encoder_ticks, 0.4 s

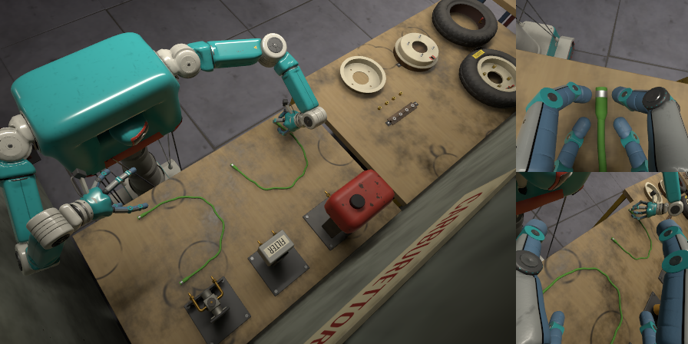R joints 51 28 -5 121 -73 100 -102, 321 -93 308, -24 79 -56, 97 23 -8, 126, tips 0 -73 123, 72 0 123, 0 72 123, -72 0 123. L joints 35 83 -54 80 100 -105 -30, 279 560 23, -60 -12 -79, -69 58 43, 36, tips 0 23 123, 23 0 123, 0 -27 124, -27 0 124. Torso joints 467. Base. Camera 756 -68 1164, -28 32 -90, 61 79 9
2624,2371,1994,3428,1222,3187,890,126,0,-73,123,72,0,123,0,72,123,-72,0,123,2449,2989,1436,2957,3190,858,1707,36,0,23,123,23,0,123,0,-27,124,-27,0,124,467,0,0,2048

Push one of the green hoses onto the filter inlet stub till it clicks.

2624,2371,1994,3428,1222,3187,890,126,0,-73,123,72,0,123,0,72,123,-72,0,123,2459,3015,1448,2979,3208,834,1715,33,0,23,123,23,0,123,0,-23,123,-23,0,123,467,0,0,2048
